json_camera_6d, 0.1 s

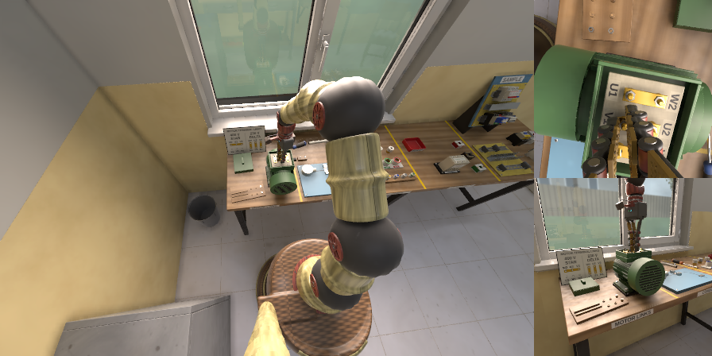R 78 -99 932, -1 53 85, -34 -80 49, 7. Camera 950, 0 -52 -86
{"arm": {"position": [0.078, -0.099, 0.932], "rotation": [-0.941, 0.285, -0.184, -0.339, -0.801, 0.493], "gripper": 0.007}}

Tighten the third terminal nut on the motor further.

{"arm": {"position": [0.079, -0.100, 0.932], "rotation": [-0.944, 0.280, -0.176, -0.331, -0.807, 0.489], "gripper": 0.017}}
